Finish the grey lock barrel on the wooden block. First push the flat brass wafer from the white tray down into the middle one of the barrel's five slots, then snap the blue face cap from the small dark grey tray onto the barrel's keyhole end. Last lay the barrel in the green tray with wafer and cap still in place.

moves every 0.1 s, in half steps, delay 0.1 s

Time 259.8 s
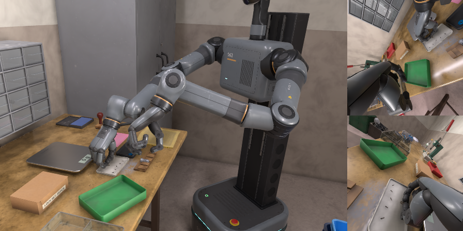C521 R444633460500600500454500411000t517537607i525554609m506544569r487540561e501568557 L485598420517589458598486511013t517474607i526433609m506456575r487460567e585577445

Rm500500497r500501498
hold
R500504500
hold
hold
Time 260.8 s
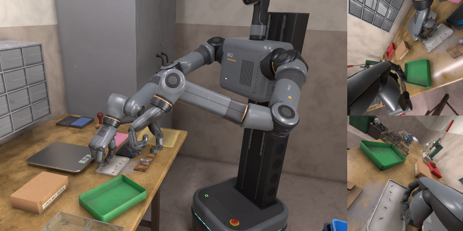C521 R444630460500600500454500411000t517537607i525554609m506544566r487541558e499567558 L485598420517589458598486511013t517474607i526433609m506456575r487460567e585577445

hold
hold
hold
hold
R508492502502500508500
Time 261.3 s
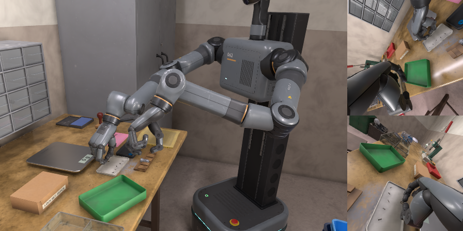C521 R444629460500600500454500411000t517537607i525554609m506544566r487541558e499567559 L485598420517589458598486511013t517474607i526433609m506456575r487460567e585577445

R518484502504500518500
R526480504506500526500
R532476504508500532500
R534474504508500532500
R534474502508498532500
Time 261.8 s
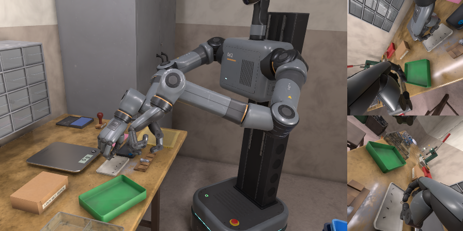C521 R450623461478597505454495411000t517537607i525554609m506544566r487541558e495568566 L485598420517589458598486511013t517474607i526433609m506456575r487460567e585577445

R532474502508498534500
R534476504508500534500
R532480504506500532500
R532484504508500532500
R532490504508500534500e504496488
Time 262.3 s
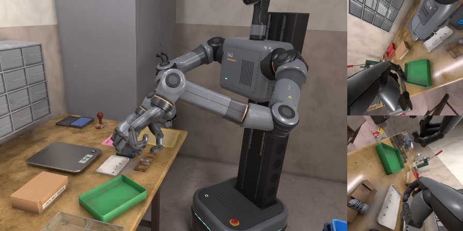C521 R458617462449585512458487410000t517537607i525554609m506544566r487541558e494569569 L485598420517589458598486511013t517474607i526433609m506456575r487460567e585577445

R532494502508500534500
R530498502508500534500
R530502502508500534500
R528506504508500532500
R528508504508500532500 L498502504
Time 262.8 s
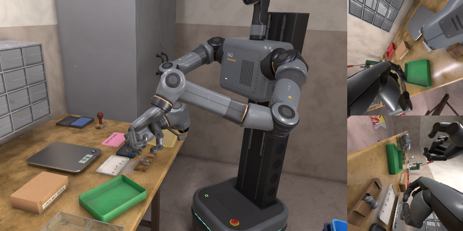C521 R466615463425563518463481409000t517537607i525554609m506544566r487541558e496569565 L485598420517589458598486511013t517474607i526433609m506456575r487460567e585577445

R528508504508500534500 L482508518500492500500
R526508504508500534500 L464518536500484500500
R526508504508500532500 L447528557500478500500
R526510504508500532500 L437536569500474500500
R526510504508500534500 L435546569498470500500
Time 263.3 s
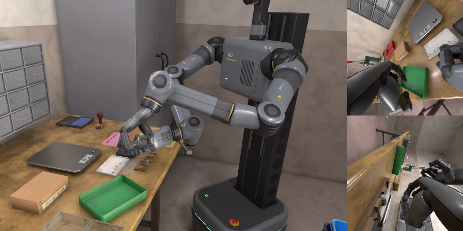C521 R473616464409535521470477407000t517537607i525554609m506544566r487541558e502573559 L476603430523589461596486524013t517474607i526433609m506456575r487460567e577578450

R526510504508500534500 L443556561498468500500
R524512504506500528500 L458560544500472502500
R518514502504500522500 L474558530500476502500
R510520500504500514500 L484548518500482500500
R506522500502500506500e516508492 L490532510500490500500
